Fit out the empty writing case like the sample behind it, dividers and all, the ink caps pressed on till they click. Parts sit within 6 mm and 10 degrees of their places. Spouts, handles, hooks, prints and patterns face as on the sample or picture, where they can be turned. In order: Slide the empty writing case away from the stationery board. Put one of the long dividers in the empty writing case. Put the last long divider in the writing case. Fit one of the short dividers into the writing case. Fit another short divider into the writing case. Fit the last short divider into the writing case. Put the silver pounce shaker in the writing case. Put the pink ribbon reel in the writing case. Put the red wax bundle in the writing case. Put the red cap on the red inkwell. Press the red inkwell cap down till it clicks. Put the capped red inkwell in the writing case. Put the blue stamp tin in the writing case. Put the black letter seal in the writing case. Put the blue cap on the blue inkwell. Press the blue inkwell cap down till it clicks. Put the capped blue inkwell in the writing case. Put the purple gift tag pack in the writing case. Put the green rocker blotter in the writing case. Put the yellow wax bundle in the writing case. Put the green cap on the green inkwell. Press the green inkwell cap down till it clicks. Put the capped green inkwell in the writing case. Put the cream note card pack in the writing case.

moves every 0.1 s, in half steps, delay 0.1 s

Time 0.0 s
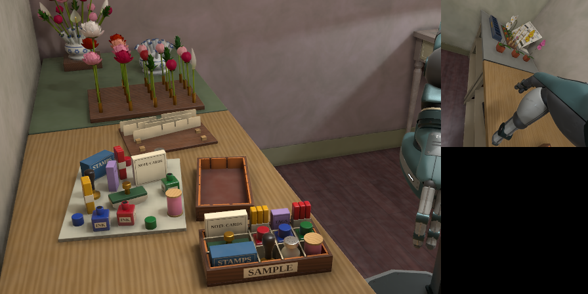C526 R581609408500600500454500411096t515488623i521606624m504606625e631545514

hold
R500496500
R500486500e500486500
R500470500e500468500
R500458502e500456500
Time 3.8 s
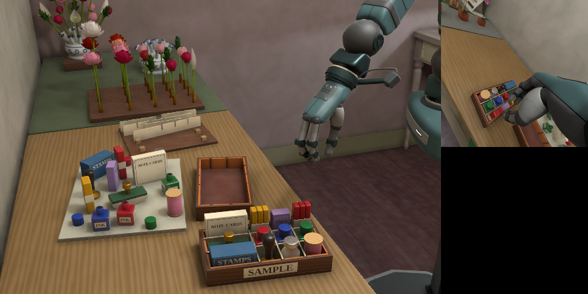C526 R546611471499600494415496447020t516529623i521563625m504565625e627508534

R448546593500524500500
R447548595500524500500
R447546595500524502500
R448546593498524502500
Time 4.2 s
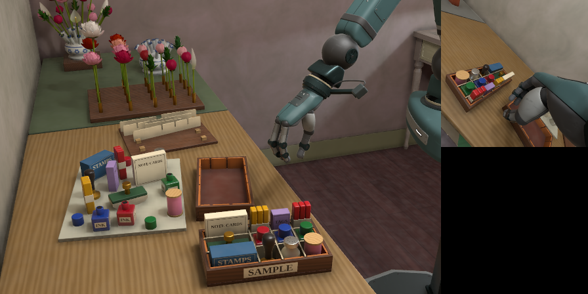C526 R536621490498600494407496463022t515529624i521565625m504565625e620510536

R448546593498524502500
R450548594500524502500
R449546596500524502500
R450544594500522502500
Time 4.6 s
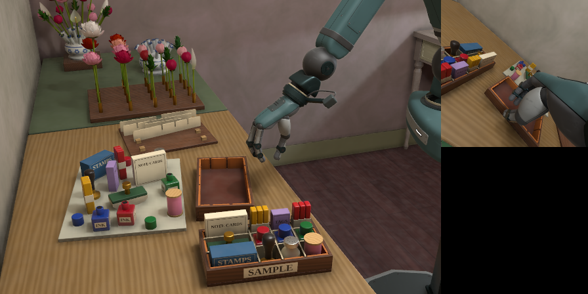C526 R525631509496600493402495481022t515529624i521566625m504565625e609514538

R453540584500520502500
R461538571500518502500
R472534550500512502500
R485530532500506502500
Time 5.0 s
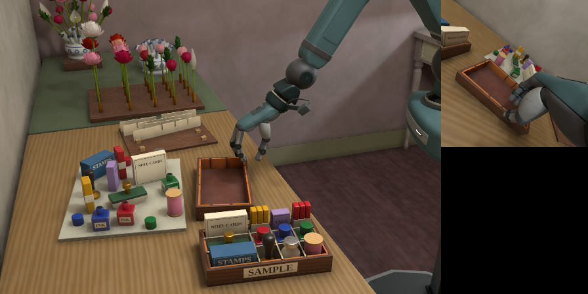C526 R516640525494600492400494495022t515529624i521566625m504565625e600520542

R494518515
hold
R499498504500500500500
R500498502
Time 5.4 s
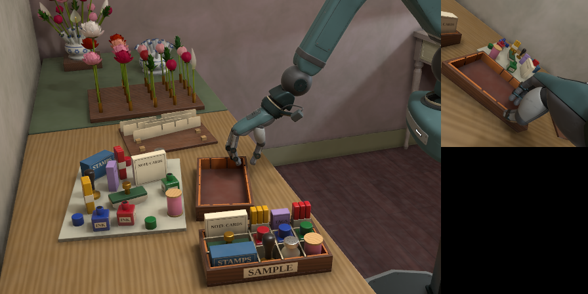C526 R515643528493600493400493497022t515529624i521566625m504565625e598521543

R500502500
R501516494
R500530490
R499532492
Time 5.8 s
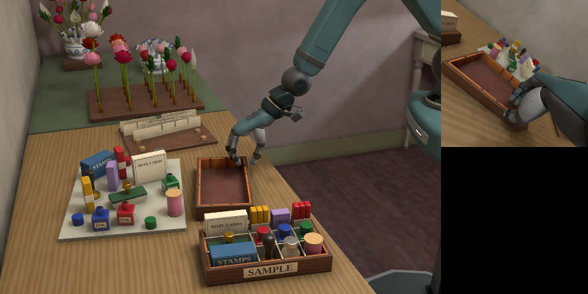C526 R515645527493600493400493496022t515529624i521566625m504565625e596523542

R501524496500500500500
R502514500
hold
hold
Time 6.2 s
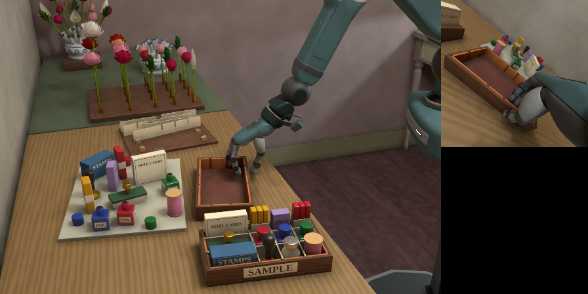C526 R515650527494599492400493496022t515529624i521566625m504565625e593525542

Rt500505500i500495500m500495500
hold
Rt500505500i500495500m500494500
Rt500505500i500495500m500494500
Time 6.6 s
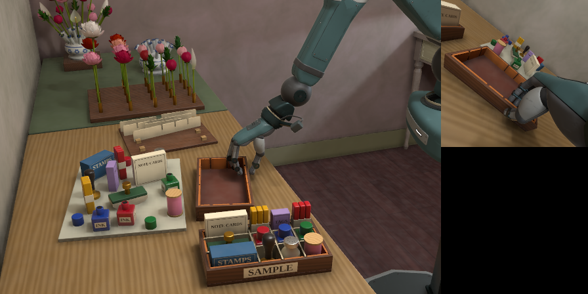C526 R515650527494599492400493496013t515533624i521561625m504560626e593525542

Rt500502500i500495500m500494500
Rt500499500i500494500m500494500
Ri500494500m500499500
Ri500494499m500500499
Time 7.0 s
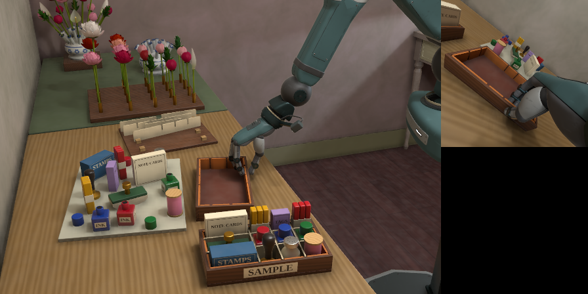C526 R515649527493599492400493496008t515533625i521555626m504555626e593525542

Rt501518494i499490496m500494497
Rt504534485i498481490m501488494
Rt506544475i498474484m501485492
Rt506542476
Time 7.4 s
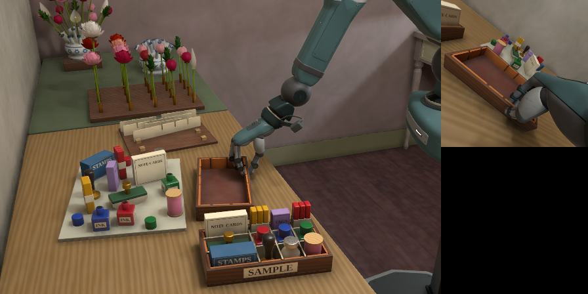C526 R515650527494600492400493496003t516535624i522553625m505554625e593525542

Rm500485492
hold
hold
R504510501498504500500
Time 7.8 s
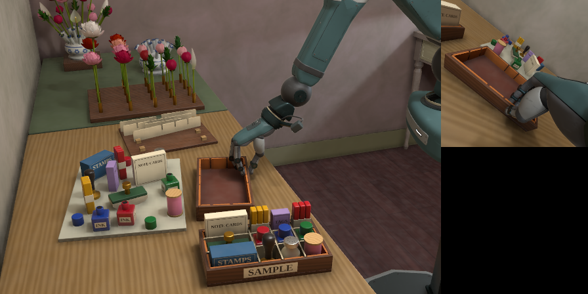C526 R515650527494600492400493496003t514536624i520554625m501554625e593525541

R510522501494508499500
R527524494492508499500
R546524489490508499500
R562524491488510496500
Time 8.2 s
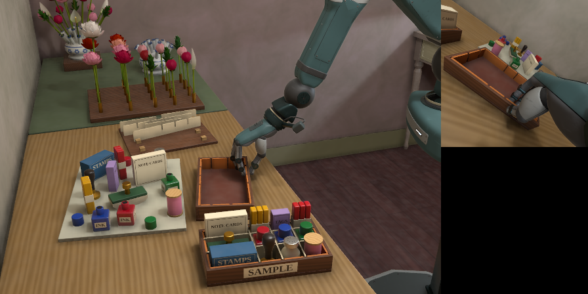C526 R518650526491599487400491502003t514539623i520557626m500557626e594524541

R569522498488512496500
R560522507491512495500
R547522511493510495500
R533522509495506493500
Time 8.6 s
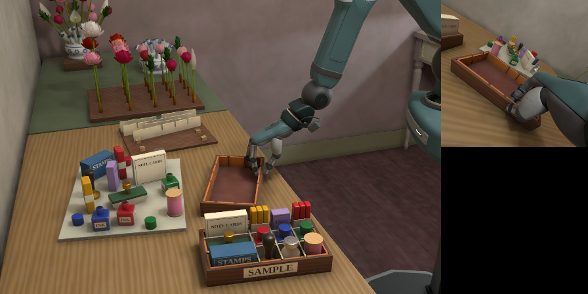C526 R527650526488597481401490510002t516541622i521558626m500557626e597522542

hold
Rt505535479i498469484
R518520503
R500500500500500500500
hold
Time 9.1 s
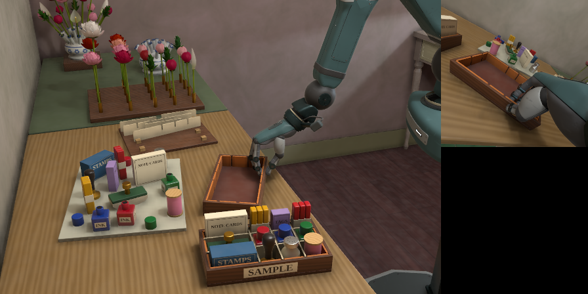C526 R527650526489597480401491511002t516541622i521558626m500557626e597522542

hold
Rt505537477m505484491
R500500500500500500500
hold
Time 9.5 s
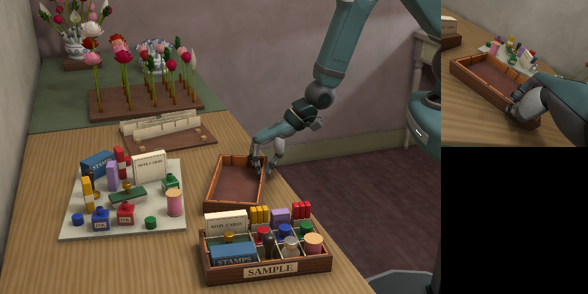C526 R527650526488597480401490511003t517540623i521557626m505557626e597522542

Rt504537478m498482490
hold
R500500500
Rt505538477i497471485
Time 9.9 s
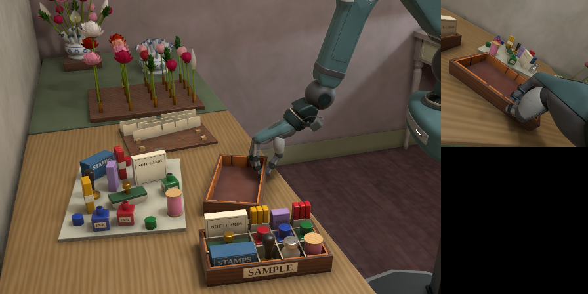C526 R527650526488597480401490511003t517539623i521557626m506556626e597522542

hold
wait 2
Rt503523490i498483493m499490495
Rt500502500i500498500m500499500
Rt500498500i500502500m500502500
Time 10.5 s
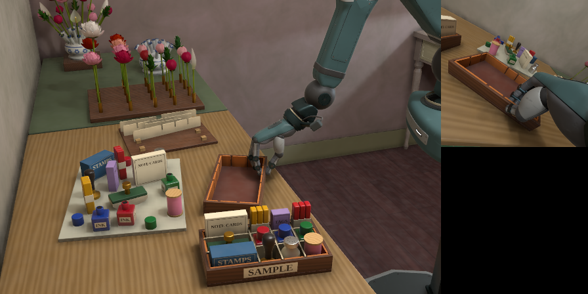C526 R527650527488597480401490511004t516538623i522557626m506557626e597522542

Rt500497500i500504500m501504500
Rt500492500i500509499m501509499
Rt499489500i500510499m499510499
Rt499492500i500506499m498507499
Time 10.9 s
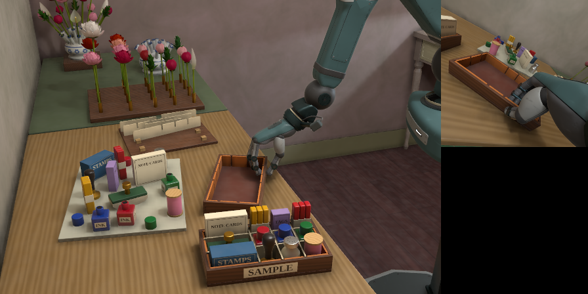C526 R527650526488597480401490511020t516531624i522565626m506565626e597522542

Rt499496501m498502500
R504494501500500498500
R514482502499502494500i499499500
R516474517499504494500
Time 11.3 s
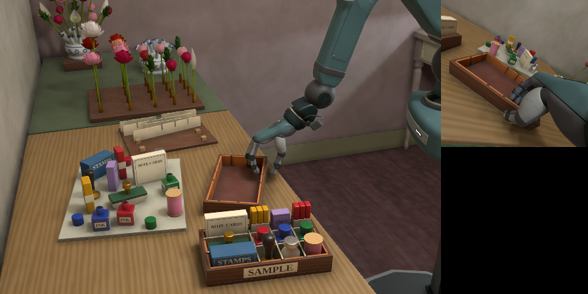C526 R528649526490597480401492512026t515526625i521567625m504567626e599520542

R507474546500510498500
R499480573500516500500
R495492586500520500500
R495500590500522500500
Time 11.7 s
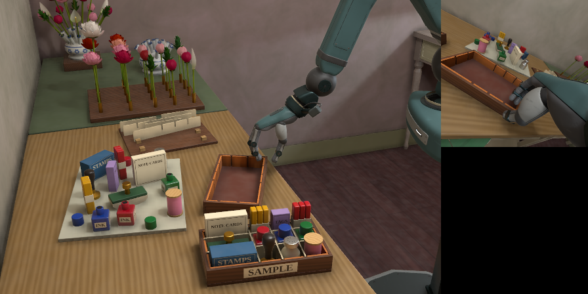C526 R529644540489598481403493522026t515526625i521567625m504567626e603517547

R495504586500520500500
R497506574500516500500
R498514556500512500500
R499518536500508500500
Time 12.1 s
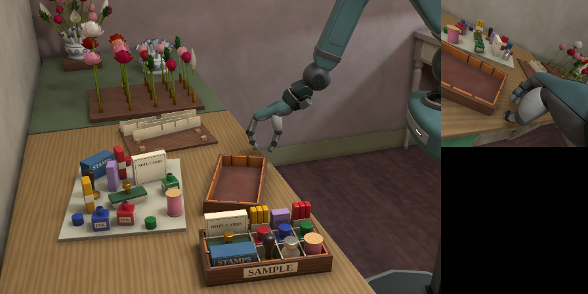C526 R528646554486597482406493535026t515526625i521567625m504567626e602518553

hold
hold
hold
R500500502
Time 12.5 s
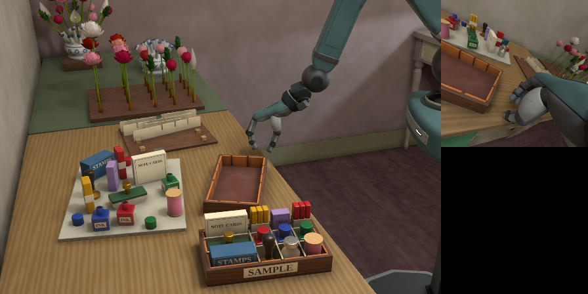C526 R528647556486597483407493536026t515526625i521567625m504567626e600519554

hold
hold
B507500500
B521500499
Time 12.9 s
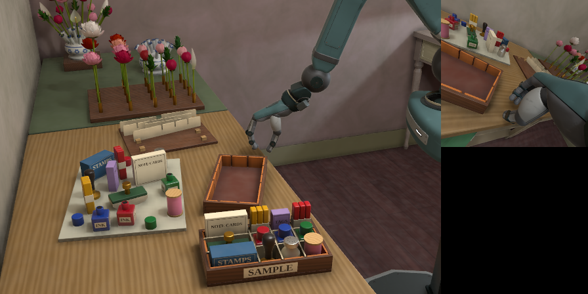C526 R528647557486597483407493536026t515526625i521567625m504567626e600519554

B537500498
R494504501500500498500 B549500497
B555500497
B556500497
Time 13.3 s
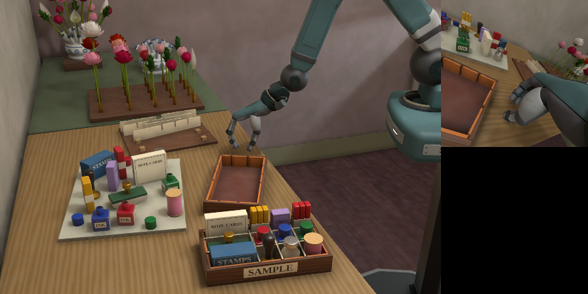C526 R508647560486598483407493537025t515526625i521567625m504567626e581519557

B550500497
B539500498
B525500499
hold
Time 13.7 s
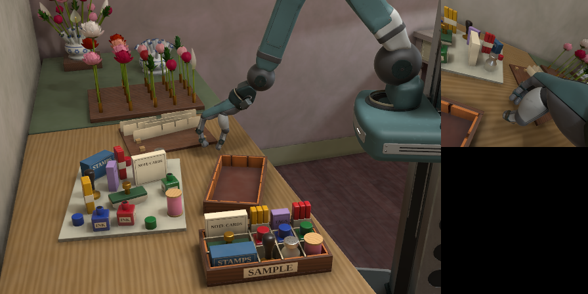C526 R491648563487598483407494537025t515526625i521567625m504567626e563519560

hold
hold
hold
hold
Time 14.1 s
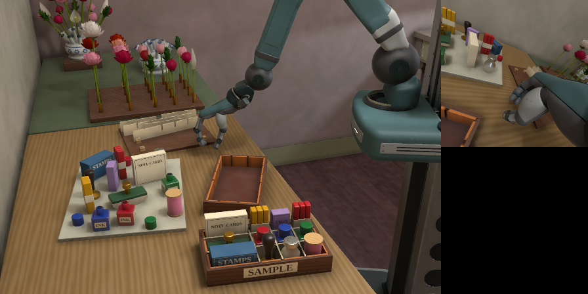C526 R491647563486598483407493537025t515526625i521567625m504567626e563519560

hold
R497496510509490491500t500503500i500499501m500497500
R491496519518480485500t500505500i500496501m500495500
R491496523521476481500t500502500i500499500m500499500
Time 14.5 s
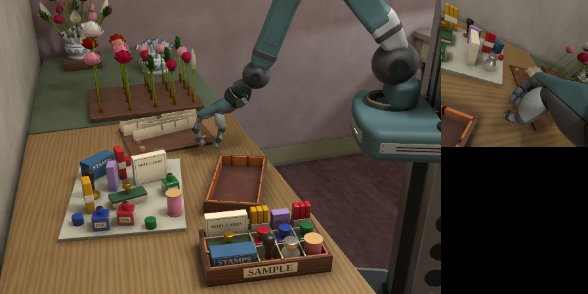C526 R490647565493599489405497530022t515529625i521566626m504565626e564519560

R492494523519474479500t501512497i500493497m500496498
R490494525519474481500t500501500i500498500m500499500
R490496525517474480500i500499500m500499500
R492496523517472480500
